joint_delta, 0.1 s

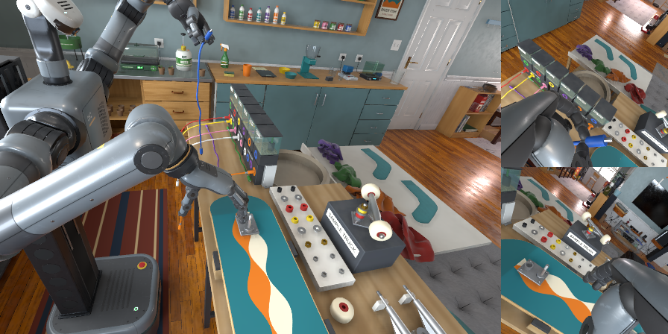R joints -22 85 49 107 -91 82 -173, 444 -421 1174, 0 0 -100, 100 0 0, 96, tips 17 -13 122, 29 106 123, 6 107 125, -18 107 121. L joints 139 72 -86 95 -65 86 -47, 456 13 1423, 31 -73 -62, -54 -66 51, 0, tips 16 -36 107, 24 -53 109, 6 -45 63, -14 -43 57. Torso joints 665. Base. Camera 393 -826 1570, 24 79 -56, 97 -21 12

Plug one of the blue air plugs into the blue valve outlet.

R500501498499500499500500t500500500 L550493502546509566661500t503491496i499509494m500500500r500501500 B500500500
